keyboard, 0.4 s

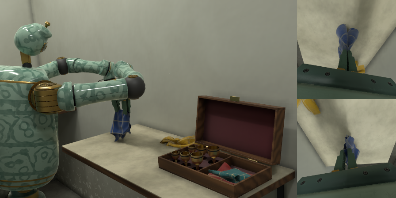R -140 419 1702, -3 98 18, -76 10 -64, 9. L -190 418 1761, 17 98 -8, 77 -8 63, 2. Base. Camera 586, -2 21 98, 100 8 0

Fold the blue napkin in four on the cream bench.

R> d12 r23 s2 i3 e1 l3 x4 L> d13 r23 s2 i3 e1 l3 x2
